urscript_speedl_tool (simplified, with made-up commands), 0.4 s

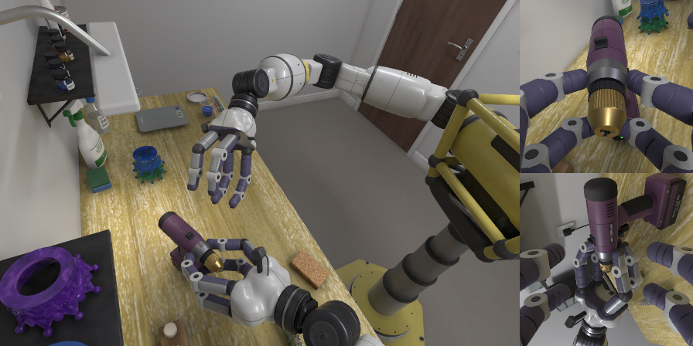R -64 564 463, -23 47 -85, 37 85 37, 100, tips 29 -63 234, 29 62 235, -29 62 234, -29 -63 234. L -78 657 311, -77 37 52, 62 26 74, 40, tips 29 33 234, 29 -33 234, -29 -10 227, -29 10 227. Camera 814, 7 72 69, 100 -10 0

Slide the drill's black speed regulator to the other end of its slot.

right: speedl(in_tool([-0.066, -0.016, 0.021, -0.09, -0.13, -0.32]), a=5)
right: rq_move(128)
right: set_thumb([0.000, 0.000, 0.000])
right: set_index([0.000, 0.000, 0.000])
right: set_middle([0.000, 0.000, 0.000])
right: set_ring([0.000, 0.000, 0.000])
left: speedl(in_tool([0.000, 0.000, 0.000, 0.00, 0.00, 0.00]), a=5)
left: rq_move(223)
left: set_thumb([0.000, 0.015, 0.007])
left: set_index([0.000, -0.020, 0.012])
left: set_middle([0.000, -0.020, 0.011])
left: set_ring([0.000, 0.015, 0.009])
